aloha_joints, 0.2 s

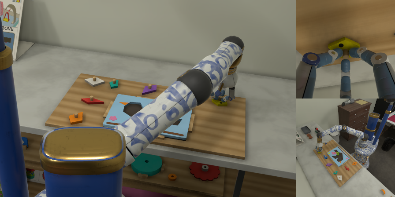R joints 65 61 51 50 -37 66 -63, 566 -460 840, 32 -7 -95, 81 55 23, 15, tips 0 -15 146, 14 8 147, -13 8 147. Torso joints 385. Base. Camera -717 -37 1643, 84 -10 -53, -8 -99 6
[1.138, 1.065, 0.885, 0.869, -0.647, 1.145, -1.097, 0.10, 0.000, -0.015, 0.146, 0.014, 0.008, 0.147, -0.013, 0.008, 0.147, 0.385, 0.000, 0.000, 0.000]

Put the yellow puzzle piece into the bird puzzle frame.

[1.138, 1.068, 0.883, 0.871, -0.648, 1.141, -1.097, 0.06, 0.000, -0.012, 0.147, 0.011, 0.006, 0.147, -0.010, 0.006, 0.147, 0.385, 0.000, 0.000, 0.000]
